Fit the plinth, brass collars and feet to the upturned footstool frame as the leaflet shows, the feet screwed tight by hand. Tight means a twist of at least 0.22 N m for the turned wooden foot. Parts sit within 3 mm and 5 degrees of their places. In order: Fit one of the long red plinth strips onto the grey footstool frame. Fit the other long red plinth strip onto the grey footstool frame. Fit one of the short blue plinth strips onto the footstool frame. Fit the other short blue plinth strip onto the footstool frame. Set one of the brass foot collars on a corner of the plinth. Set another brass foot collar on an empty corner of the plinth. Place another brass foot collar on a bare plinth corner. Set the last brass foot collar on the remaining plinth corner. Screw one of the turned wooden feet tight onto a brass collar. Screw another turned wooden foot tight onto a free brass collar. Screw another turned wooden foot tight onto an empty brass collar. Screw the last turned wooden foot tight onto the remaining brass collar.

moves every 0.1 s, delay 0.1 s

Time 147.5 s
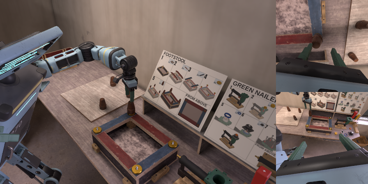C533 R404616375564556553575472440110e350650308 L485678520499600499449500586064e421627567

L482499553500453501500e471503532
L482499553500453500500e469501530
L482499553501453500500e470504527
L482500553500453500500e471506524
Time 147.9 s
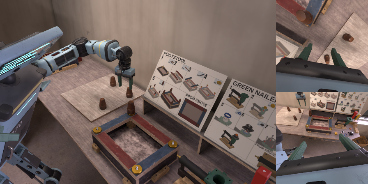C533 R404616375564556553575472440110e350650308 L477677543499600499406499533064e408629581

L482501553500453500500e470506522
L482500553500453500500
L482499552501453500500
L482500552501453501500
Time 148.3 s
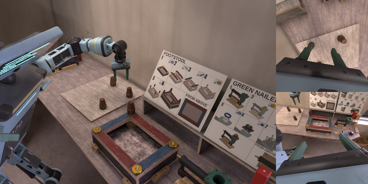C533 R404616375564556553575472440110e350650308 L470677566500600499407499464064e396632590

L482500553500453500500
L482500553500453500500
L481500553501453500500
L481500552501453500500
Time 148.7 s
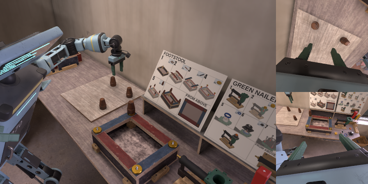C533 R404616375564556553575472440110e350650308 L463677589499600499452499412064e386635594

L482500552501453500500
L482501552501453500500
L482506551501454500500
L483514548501457500500
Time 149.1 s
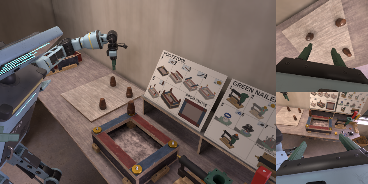C533 R404616375564556553575472440110e350650308 L455678611500600500521500402064e381637596

L487529538500467500500
L492542525501479500500
L496548512501490500500
L499545504e499505501
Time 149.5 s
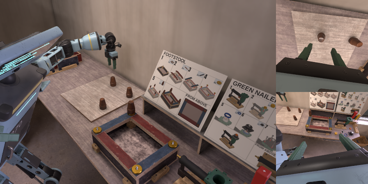C533 R404616375564556553575472440110e350650308 L451692625499600500560500420064e380641597

L500536500e501503501
L500525499e501502501
L500514500
hold
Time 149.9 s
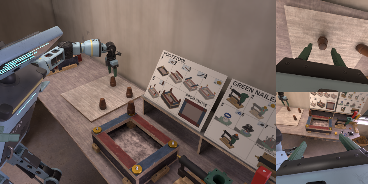C533 R404616375564556553575472440110e350650308 L450706626499600500561500421064e380642597

hold
hold
L500510498
L500519497499500500500
L500524498
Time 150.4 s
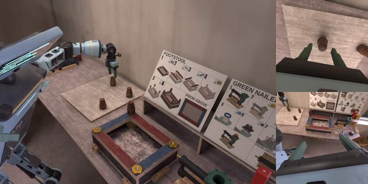C533 R404616375564556553575472440110e350650308 L450709625499600500561500421064e381642597

L500523499
L500523499500500499500
L500522500
L500521500
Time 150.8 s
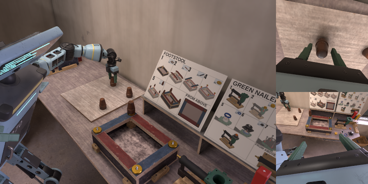C533 R404616375564556553575472440110e350650308 L450719625500600499561499421064e383644596

L500518500
L500510500
L500503501
hold
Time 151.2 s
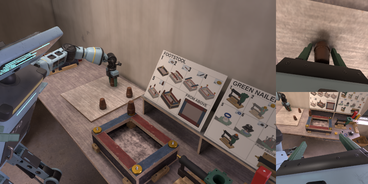C533 R404616375564556553575472440110e350650308 L451725625500600499561499421064e384645595

L500500500500500500474
hold
hold
hold
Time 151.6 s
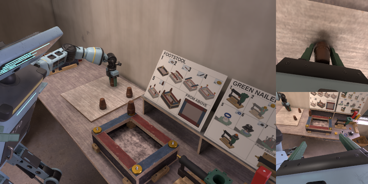C533 R404616375564556553575472440110e350650308 L450725625500600499561499421047e384645595

hold
hold
L500489496
L500477492500499500500
L499466489
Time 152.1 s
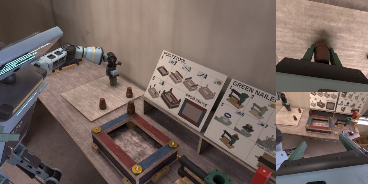C533 R404616375564556553575472440110e350650308 L451720623500600499561499421047e382644596

L499461487499499500500
L500458486499498500500
L500459483500498501500
L499462477500498501500
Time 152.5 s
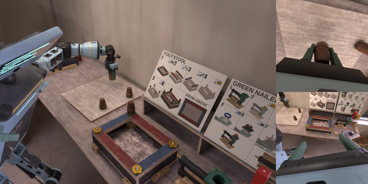C533 R404616375564556553575472440110e350650308 L450703617500600499563499422047e376642598

L499467469500497500500
L498477460500496500500
L498486451499496501500
L498494447499496501500
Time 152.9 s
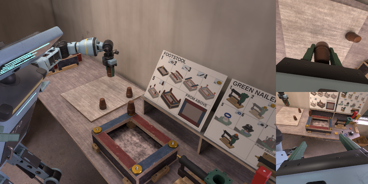C533 R404616375564556553575472440110e350650308 L449692601500600500567500426047e372642599

L498498445499495500500
L497500444499495500500
L498500444499495500500
L498501444499495500500
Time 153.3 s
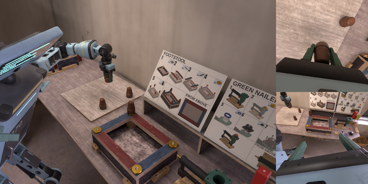C533 R404616375564556553575472440110e350650308 L447691577500600500572500431047e373641598

Re500500499 L498501444499495501500e516493496
L498501444499495501500e520491495
L498499444499495500500e524491493
L497501444500496500500e527492491
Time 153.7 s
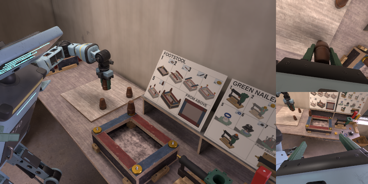C533 R404616375564556553575472440110e350650308 L446692554499600500577500437047e382638596

L498500445500496500500e531491488
L497500445499495501500e534490485
L497500444499495500500e536487481
L497500444499495500500
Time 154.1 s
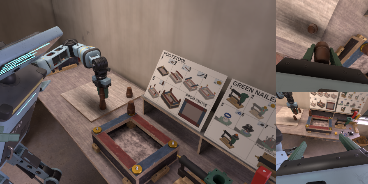C533 R404616375564556553575472440110e350650308 L444692530499600500582501442047e396634590

L497500445499495500500
L497500445499495500500
L497499444499495500500e539488466
L497499444500495501500
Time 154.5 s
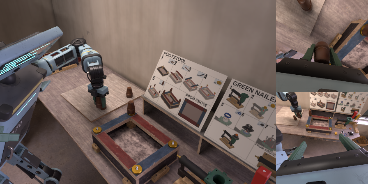C533 R404616375564556553575472440110e350650308 L442692507499600500586501448047e413629577

L498499445500496501500
L497500445499496500500
L497500446499495500500e529493456
L497500449500495500500e525492456
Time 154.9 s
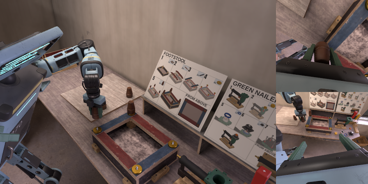C533 R404616375564556553575472440110e350650308 L441692483498600500589502455047e428626558

L498500455500496500500
L498502465499497500500
L498503476499498500500
L499502488
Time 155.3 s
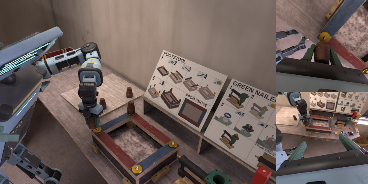C533 R404616375564556553575472440110e350650308 L440692468498600500591502459047e434625543

hold
L500500500
hold
L501500502
L505502509501500500500
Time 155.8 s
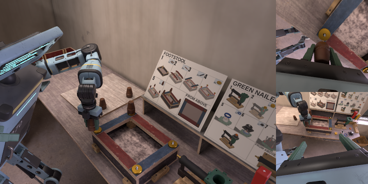C533 R404616375564556553575472440110e350650308 L440693467498600500591501459047e434625542

L508505517
L509507519501500499500
L508508517
L505510510
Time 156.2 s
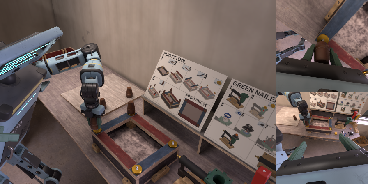C533 R404616375564556553575472440110e350650308 L443695473499600501591501459047e433627548

L502511504
L500512501
L500512500
L500508500
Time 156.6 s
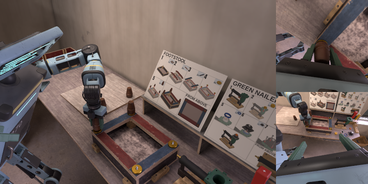C533 R404616375564556553575472440110e350650308 L444700475499600501591501459047e433630548

hold
hold
L501504500500522500500e500499500
L501505500500544500500e500500500
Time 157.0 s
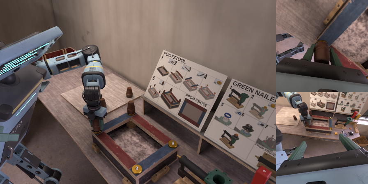C533 R404616375564556553575472440110e350650308 L444700475499600501590501456047e433629548

L501505500500553500500
L500505500500554500500
L500505500500554500500
L500504501500554501500
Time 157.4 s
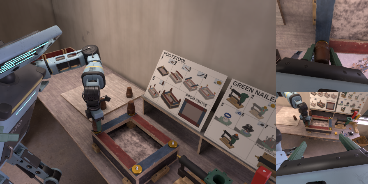C533 R404616375564556553575472440110e350651308 L444700475500600501534501406047e433631549

L500504501501555501500e501502499
L500505501501555500500e501503499
L500505501501554500500e501504499
L500504501501554501500e501504499
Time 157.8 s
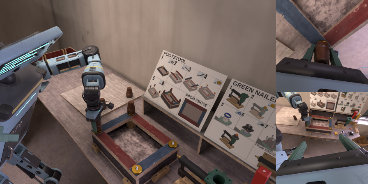C533 R404616375564556553575472440110e350650308 L444700475500600501456501410047e433632549

L500505501501554501500e501503499
L500505501501554500500e500503501
L500505502501555500500e500503501
L501505502501555500500
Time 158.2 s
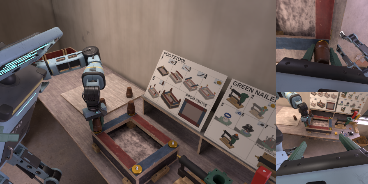C533 R404616375564556553575472440110e350650308 L444700474500600501405500469047e433632549

L501504502501554500500
L501504502501554500500
L501504502501554500500e501503498
L501504502501554500500e500501500
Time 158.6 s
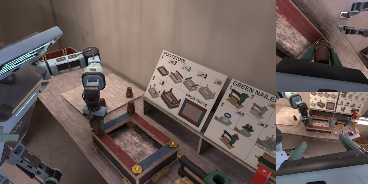C533 R404616375564556553575472440110e350650308 L443700474499600500412499547047e433634549

L501504502501554500500e500501500
L501505501501554500500e501504498
L501505501501554500500e501504499
L501504501501555501500e501502498
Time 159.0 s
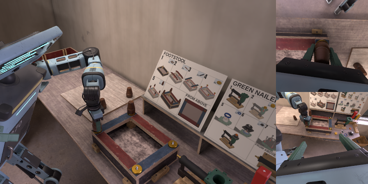C533 R404616375564556553575472440110e350650308 L443700475500600501471499596047e433634549

L501505501501555501500
L501505501501554500500
L502504501501554500500
L502504501501554500500e501503498
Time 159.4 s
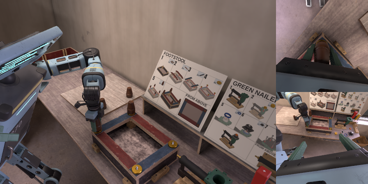C533 R404616375564556553575472440110e350650308 L443700475499600501549500587047e433635550

L501504501501554500500e501502498
L501504500501551500500e501502498
L501504500501532500500e501501498
L501504500501512500500e501501498
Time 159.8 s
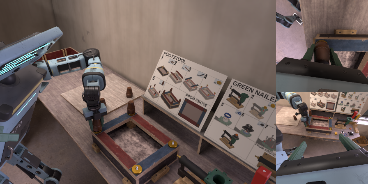C533 R404616375564556553575472440110e350650308 L443700475499600501595501532047e433635550

Le501501498
hold
L501504500500500500510
L501504500500499500500
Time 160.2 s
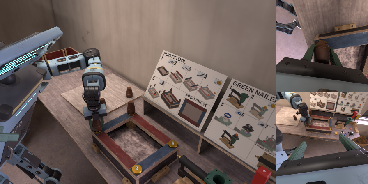C533 R404616375564556553575472440110e350650308 L443700475499600501596501528047e433635549

L501503500500494500500
L500500500500475500500
L499500500500455500500
L499500500500446500500e500497499
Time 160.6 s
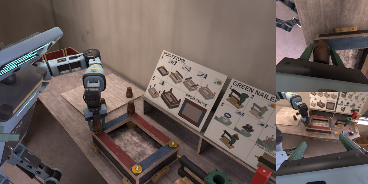C533 R404616375564556553575472440110e350650308 L444701475499600501586501551057e433636550

L500500500500444500500
L500499500500444499500
L500500500500444500500e500498499
L500500500500444500500
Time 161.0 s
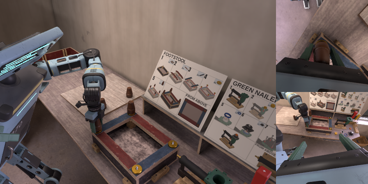C533 R404616375564556553575472440110e350650308 L444701475499600501521499598057e433635550

L500500500500444500500
L500500500500444500500e500498499
L500501500500444500500
L500500500500444500500
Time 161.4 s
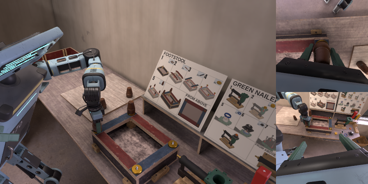C533 R404616375564556553575472440110e350650308 L444701475499600501441499581057e433634549

L500500500500444500500e500498499
L500500500500444500500
L500500500500444500500e499496501
L500500500500444500500
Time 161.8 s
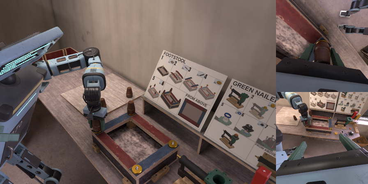C533 R404616375564556553575472440110e350650308 L443701475499600501401499511057e433634549

L501500500500444499500
L500502500500444500500e500497500
L500500500500444500500
L500499500500444500500
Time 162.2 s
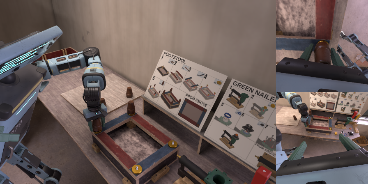C533 R404617375564556553575472440110e350650308 L444702475499600500425499434057e433632549

L500499500500444500500
L500500500500444500500e500496499
L500500500501444500500
L500500500500444500500
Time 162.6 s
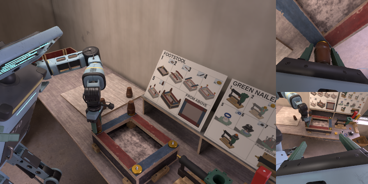C533 R404616375564556553575472440110e350650308 L444701475499600501499501400057e433631549

L500500500500444500500e500497499
L500500500500444500500
L500500500500448500500
L500500500500467500500
